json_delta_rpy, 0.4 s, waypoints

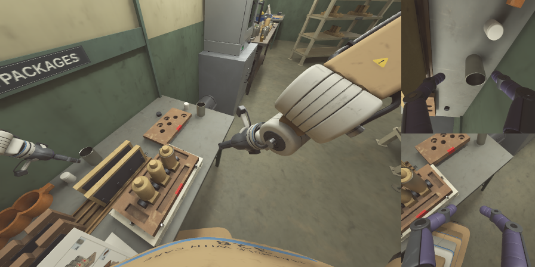R 376 -133 329, 56 14 -82, 26 -97 1, 40, tips 0 -28 146, 0 28 147. L 468 572 160, 32 -8 -94, 24 97 0, 81, tips 0 49 146, 0 -49 147. Base. Camera 97 -4 689, 67 -6 -74, -8 -100 0

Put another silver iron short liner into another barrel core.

{"right": {"position": {"x": 0.1, "y": 0.0, "z": -0.1}, "index": {"index_x": 0.0, "index_y": -0.1, "index_z": -0.5}}, "left": {"position": {"x": 3.3, "y": 46.3, "z": -13.2}, "rotation": {"roll": -1.3, "pitch": -5.5, "yaw": 13.3}, "grip": 0.65, "thumb": {"thumb_x": 0.0, "thumb_y": 0.2, "thumb_z": 0.0}, "index": {"index_x": 0.0, "index_y": -0.1, "index_z": 0.0}}}
